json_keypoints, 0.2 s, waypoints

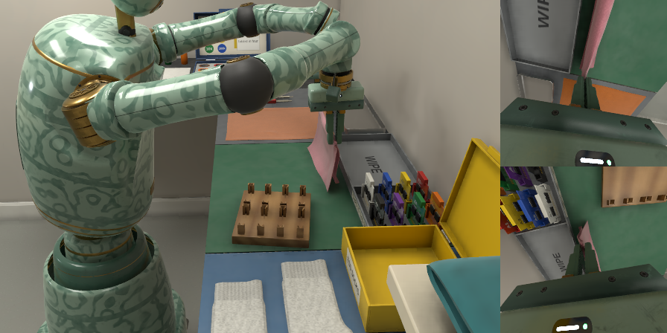R 601 -122 131, 3 1 -100, -100 -1 -4, 7. L 600 95 131, 3 1 -100, -100 -1 -3, 2. Base. Camera 412 -1151 595, 0 89 -46, 100 -1 -2
{"right": {"points": [596.5, -124.0, 251.2, 614.3, -122.2, 131.7, 587.1, -122.5, 130.8]}, "left": {"points": [595.4, 94.3, 251.1, 588.5, 95.4, 130.8, 610.6, 95.5, 131.6]}, "base": [0.0, 0.0, 0.000]}

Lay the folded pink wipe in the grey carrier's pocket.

{"right": {"points": [639.1, -120.7, 230.2, 670.8, -119.0, 113.8, 645.1, -119.5, 109.7]}, "left": {"points": [637.2, 95.5, 230.8, 646.8, 96.9, 110.8, 666.6, 97.0, 114.1]}, "base": [0.3, 0.0, 0.000]}
